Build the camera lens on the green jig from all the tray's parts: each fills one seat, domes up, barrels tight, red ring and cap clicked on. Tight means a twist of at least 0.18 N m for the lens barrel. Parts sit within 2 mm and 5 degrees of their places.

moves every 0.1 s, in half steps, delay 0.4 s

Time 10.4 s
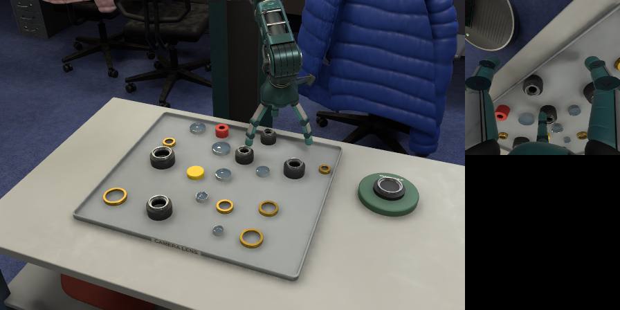C537 R525675510500600500501500400148t500416653i573542653m427542653e516592553

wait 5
R500500500
hold
hold
hold
R500500500500504500500
R500500500500520500500t500506500i495497500m505497500
R498500499500536500500t500512500i490494500m510494500
R498500499500546500500t500511500i490494500m510494500
R500500500500548500500t500509500i491495500m509495500
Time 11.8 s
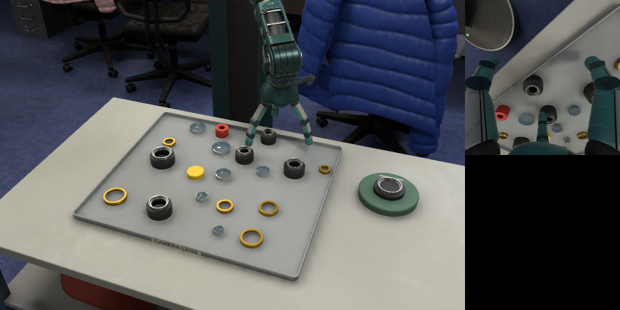C537 R525675510500600500501500400148t500416653i573542653m427542653e516592553

R500502500500548500500t500506500i491495500m509495500
R500500500500550500500t500505500i491495500m509495500
R499494502498554499500t500505500i491495500m509495500
R498490503498558499500t500507500i491495500m509495500
R492480507500562500500t500508500i491495500m509495500
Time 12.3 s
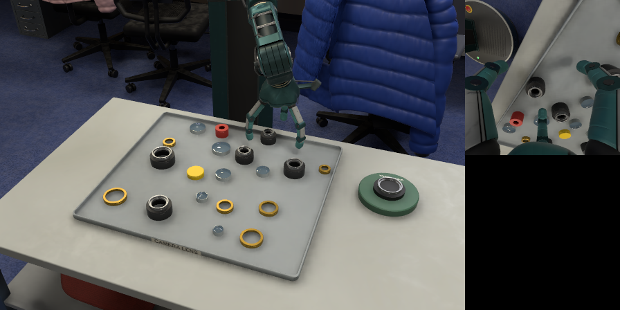C537 R525675510499600500466500406123t500430653i560535653m440535653e513596555

R487470510501564498500t500508500i490494500m510494500
R479462514501564498500t500508499i490494499m510494499
R471460518500564500500t500508500i490494495m510494495
R462458523500564500500t500508500i490494489m510494489
R456458527500562500500t500510500i490494487m510494487
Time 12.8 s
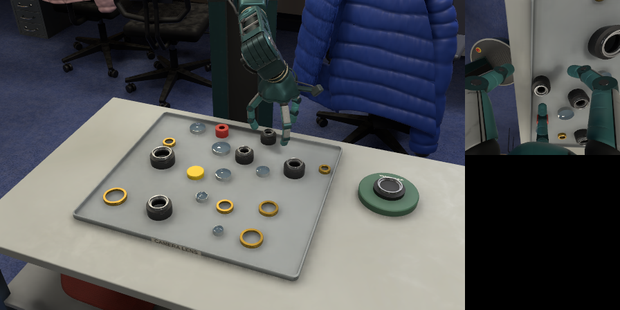C537 R524672511499600500424500435095t500440653i547527653m453527653e509605564

R456462527500562500500t500512493i496498493m504498493
R462468523500562500500t500512489i498499495m502499495
R470476519500562500500t500511487
R472482516502564501500t500510497i492495495m508495495
R474484517502566501500t500498502i499500499m501500499
